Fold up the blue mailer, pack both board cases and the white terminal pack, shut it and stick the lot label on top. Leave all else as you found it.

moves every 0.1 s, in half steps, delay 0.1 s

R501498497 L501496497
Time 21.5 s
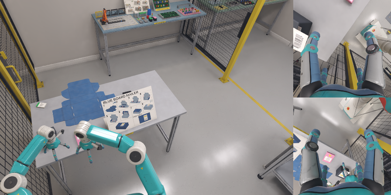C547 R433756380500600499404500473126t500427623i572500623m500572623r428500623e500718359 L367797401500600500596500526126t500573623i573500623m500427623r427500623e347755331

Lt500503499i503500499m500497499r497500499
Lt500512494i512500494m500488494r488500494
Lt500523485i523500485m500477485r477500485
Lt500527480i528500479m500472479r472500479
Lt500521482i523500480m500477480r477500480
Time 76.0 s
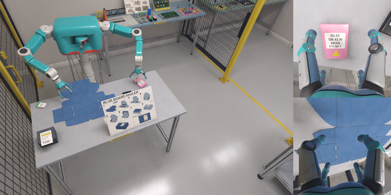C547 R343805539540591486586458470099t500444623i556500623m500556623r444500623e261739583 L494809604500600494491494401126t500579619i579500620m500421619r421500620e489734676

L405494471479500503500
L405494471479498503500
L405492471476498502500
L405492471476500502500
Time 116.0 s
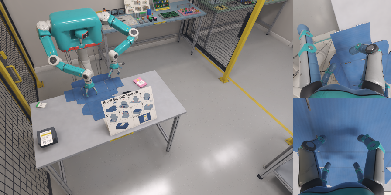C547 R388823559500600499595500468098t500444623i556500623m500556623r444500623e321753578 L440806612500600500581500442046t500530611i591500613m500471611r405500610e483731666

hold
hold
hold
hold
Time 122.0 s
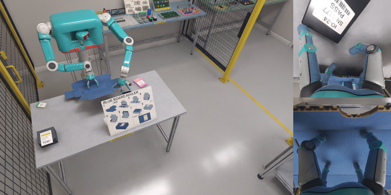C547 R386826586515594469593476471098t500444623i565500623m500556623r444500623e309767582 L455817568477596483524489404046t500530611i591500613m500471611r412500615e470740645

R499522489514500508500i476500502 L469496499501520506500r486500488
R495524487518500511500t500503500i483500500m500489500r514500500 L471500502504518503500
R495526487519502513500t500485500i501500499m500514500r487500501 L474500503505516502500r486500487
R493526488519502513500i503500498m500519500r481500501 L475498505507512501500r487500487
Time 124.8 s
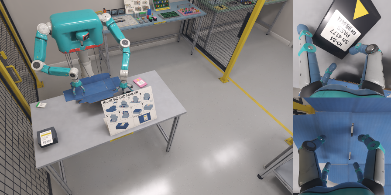C547 R356822564500600499595500467098t500444624i557500623m500555623r444500623e284758570 L463824565495599486527488405046t500530611i592500612m500471611r405500610e463741638

R419502463
R445520476
R475534489
R493532499
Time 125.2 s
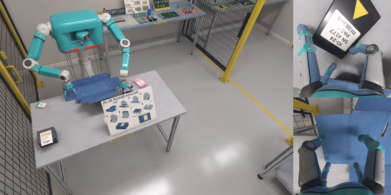C547 R340824556500600499595499468098t500444624i557500623m500555623r444500623e271755571 L463824565495599486527488405046t500530611i592500612m500471611r406500610e463741638

R498520501 Lr497500497
R498518501
R499522503m500501500 Lr498500499
R499524503i499500501 Lr498500498
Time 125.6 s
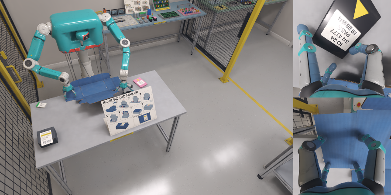C547 R340828555501600500595499468099t500444623i557500623m500556623r444500623e271756572 L463824565495599486527488405046t500530611i592500612m500471611r406500611e463741638

hold
Rr499500500
Lr497500497
Lr497500497
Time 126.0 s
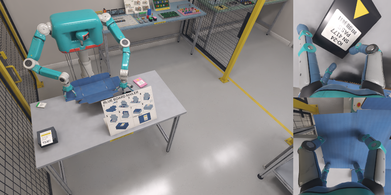C547 R340828555501600500595499468099t500444623i557500622m500556623r444500623e271756572 L463824565495599486527488405046t500530611i592500612m500471611r405500610e463741638

Lr497500497
L498498497r498500498
Rt500501500i498500502m500502501 Lr498500498
L498498497r498500498
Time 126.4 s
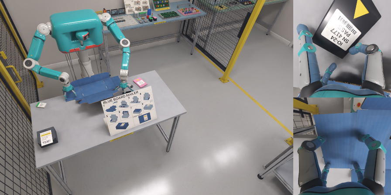C547 R340828555501600500595499468099t500444623i557500622m500556623r444500623e271756572 L463824565495599486527488405046t500530611i592500612m500471611r403500608e463741638

hold
Rm500502500r499500501 Lr498500498
Lr498500498
L487492501499504507500
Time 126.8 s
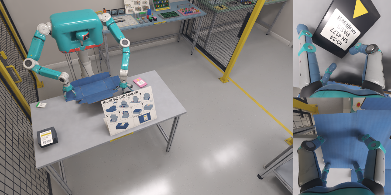C547 R340828555501600500595499468099t500444623i557500623m500556623r444500623e271756572 L463824565495599486527488405046t500530611i592500612m500471611r402500607e462741638

R499526503i498500502m500503500r498500501 L463478503498510517500r500500501
R499528503 L451472507499516523500
L452474509502520524500r499500499
L460482511506520519500r499500500
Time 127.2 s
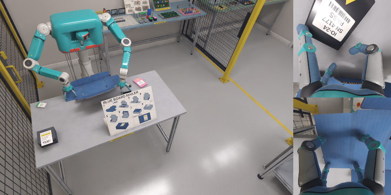C547 R340828555501600500595499468099t500444623i557500623m500556623r444500623e271756572 L456820566484598486522489403046t500530611i592500612m500471611r403500608e465740640

L464486513509520516500
Rr498500500 L465490515510522510500
R497528502i497500502m500499500 L465492515510524506500r499500499
Rm500498500 L468494516509522500500r501500500
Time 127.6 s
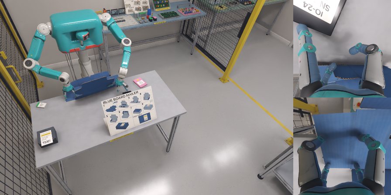C547 R340828555501600500595499468101t500444623i558500623m500558623r444500623e271756572 L448817569472596494508496400046t500530611i592500612m500471611r405500610e465740640

L469494518505520493500r499500499
Ri496500502 L475492521500514484500i503500497r497500497
Rm500497500 L480492525499508478500r494500495
Ri495500502r498500501 L482494529499498473500r493500494
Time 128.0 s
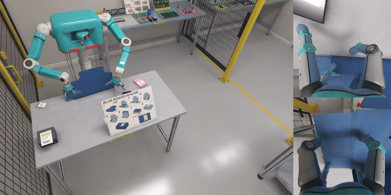C547 R340828555501600500595499469101t500444623i558500623m500558623r444500623e271756571 L442816574476597501494500400046t500530611i592500612m500471611r409500613e466739640

L482498533499488470500r493500494
L484502532498484469500r495500495
Rm500498500 L486506528501482469500r495500495
Ri494500502 L487512521500484472500r495500495
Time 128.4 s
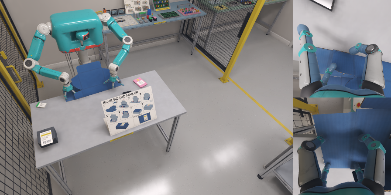C547 R340828555501600500595499469099t500444623i557500623m500556623r444500623e271756571 L439815580496600500501500400046t500530611i591500613m500471611r403500608e469735641

L488516516502488476500r496500496
L490518510502494478500r499500498
L491518505502498483500r501500501
Rm500501500 L495516503502500487500
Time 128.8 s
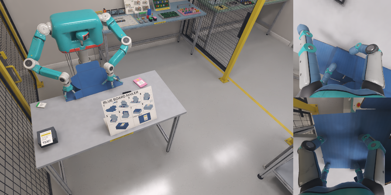C547 R340828555501600500595499469098t500444623i557500623m500555623r444500623e271756571 L436817584513599501510500400046t500530611i591500613m500471611r397500602e467736639

Lr503500503
Ri493500503 Lr505500505
Lr506500506
Rm500502500 Lr506500506
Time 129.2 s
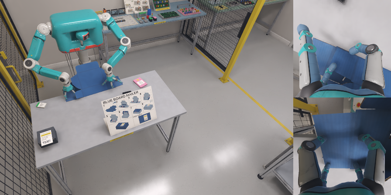C547 R340828555501600500595499469098t500444623i557500623m500555623r444500623e271756571 L436819585516599501511500401046t500530611i591500613m500471611r398500602e465736638

Lr507500506
Ri493500502 Lr507500506
Rt500500501r499500501 Lr507500506
Lr507500506
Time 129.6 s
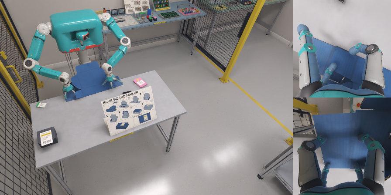C547 R340828555501600501595499469098t500444623i557500623m500556623r443500623e271756572 L435819585515599501511500401046t500530611i591500613m500471611r400500604e465736638

Lr507500505
Lr506500504
Rt500499500 Lr506500504
Rt500499499 Lr505500504
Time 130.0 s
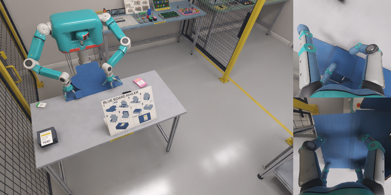C547 R340828556501600501595499469098t500444624i557500623m500556623r443500623e272756571 L435819585515599501511500401046t500530611i591500613m500471611r402500606e465736638

Lr505500503
Rr500500501 Lr504500503
L505508504r504500502
Rm500502499r500500501 L504508511502500492500r504500502
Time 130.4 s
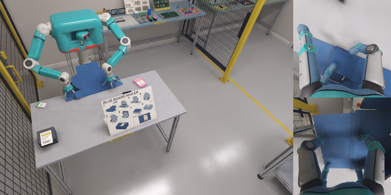C547 R340828556501600500595499469099t500443623i557500623m500556623r443500623e272756571 L435819585516599501511500401046t500530611i591500613m500471611r402500607e465736638

Rt500501500r501500500 L504510519504498491500r503500501
L502510524504500491500r503500501
Ri492500502 L503510521502500492500r502500501
L502510512502502492500r502500500
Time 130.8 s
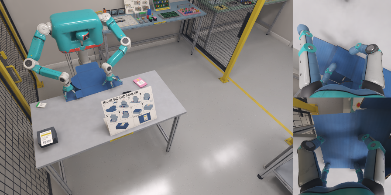C547 R340828555501600500595499470100t500444623i557500623m500557623r443500623e271756571 L435819587517598502513500401046t500530611i591500613m500471611r401500606e466736639

L502510508r501500500
Rm500500501 Lm500498501r502500500
Lr501500500
Rt500500501i491500502 Lm500497502r501500499
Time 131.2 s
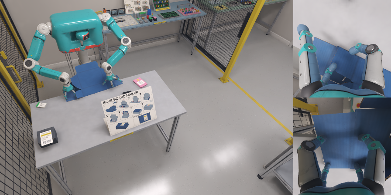C547 R340828555501600501595499470100t500444623i557500623m500557623r443500622e272756571 L435818588518598502515499401045t500530611i591500613m500472610r400500605e466736639

Rm500499500 Lr501500499
Ri490500502r501500502 L503508510502504499500r501500499
L510496513500498512500m500496502r500500499
Rm500498500 L518488508499496519500r500500499
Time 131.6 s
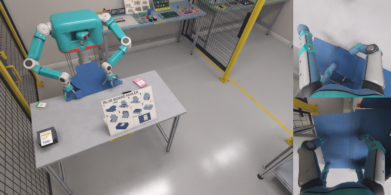C547 R340828555501600501595499470100t500444623i557500623m500557623r443500623e272756571 L435819588517599502515499401045t500530611i591500613m500471611r400500605e467736640

L521486493497496520500m500499501r499500497
L521490481496496518500m500501499r498500497
Ri490500502 L519498478497494515500r498500496
Ri489500502 L519502480497492511500r497500496
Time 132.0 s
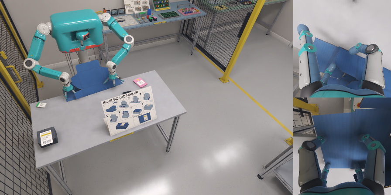C547 R340828556501600500595499470099t500444624i557500623m500556623r443500623e272756571 L439816588502600500519500402048t500530611i591500613m500469612r402500607e472736645

Rm500501500 L516502484498492508500r497500495
Rt500501500 L514502485498492505500r497500495
Rt500501499r501500500 L514506488499492503500r496500494
L513510490497490504500r496500494
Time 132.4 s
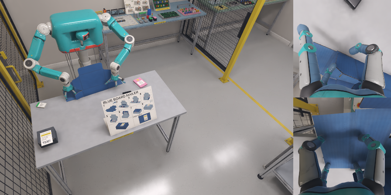C547 R340828556501600500595499470099t500444624i557500623m500556623r443500623e272756571 L442817585495600499525500403047t500530611i591500613m500470611r402500606e473736646

L509512492495490503500r495500493
Ri489500502r502500501 L510514494494490501500r497500496
L510514497495492498500r501500500
L511514499495492496500r502500502
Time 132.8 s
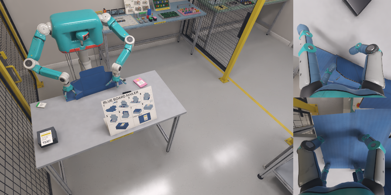C547 R340828556501600501595499470099t500444623i557500623m500556623r443500623e272756571 L445819584493600495532498405047t500530611i591500613m500470611r400500605e473738648

Ri488500502r503500501 L509516500494492494500r501500501
R497512504t500500501 L518510508500490491500
R506482510497504504500 L537500525513486486500r499500499
R527464524497500502500r504500501 L556496535518484483500
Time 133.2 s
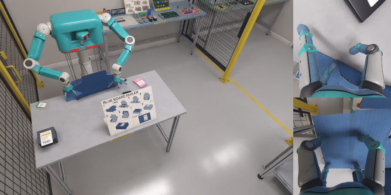C547 R340828556501600501595499469099t500444623i556500623m500556623r442500623e272756571 L448823584498600492538494408047t500530611i592500613m500470611r404500608e474739649

R556468542496496500500i500500501r501500500 L570502539514486485500
R574488555498494501500i508500499r499500500 L562508532508488491500r499500499
R582498552i509500499 L532506516505494497500
R582500548500498500500i507500498 L506500503
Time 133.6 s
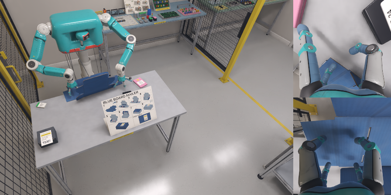C547 R350823564500600500596500471099t500444624i549500625m500556623r445500624e279758571 L461823591508600503548499412047t500530611i592500613m500470611r404500609e477737652

R583500545
R586500546
R586500546 L499498503
R586502546
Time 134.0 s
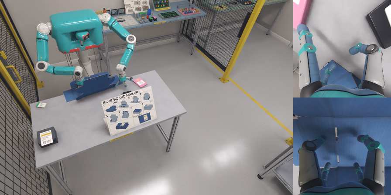C547 R366823572500600500596500472099t500444624i555500623m500556623r444500624e297762573 L462824592508600504548500412047t500530611i592500613m500470611r404500609e477737652

R585500544
R567500538
R535498522
hold
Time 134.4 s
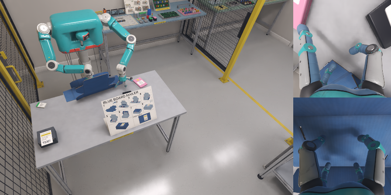C547 R386824582500600500596500472099t500444624i556500623m500556623r444500624e314762579 L462824592508600504548500412047t500530611i592500613m500470611r404500609e477737652

hold
hold
hold
hold
